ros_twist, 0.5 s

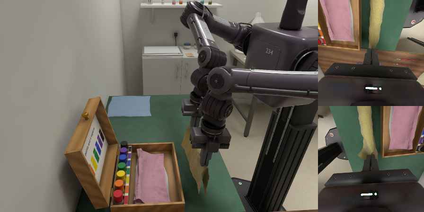R 414 64 172, 6 -1 -100, 99 -15 6, 2. L 442 241 172, 6 -1 -100, -99 15 -6, 2. Base. Camera 697 724 681, -18 -85 -50, -98 21 1

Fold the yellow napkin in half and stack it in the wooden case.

right_twist: {linear: {x: 0.090, y: -0.025, z: -0.056}, angular: {x: 0.01, y: 0.00, z: -0.01}}
right_gripper: {position: 0.000}
left_twist: {linear: {x: 0.090, y: -0.022, z: -0.056}, angular: {x: 0.00, y: -0.02, z: -0.01}}
left_gripper: {position: 0.000}
cmd_vel: {linear: {x: 0.000, y: 0.000}, angular: {z: 0.000}}
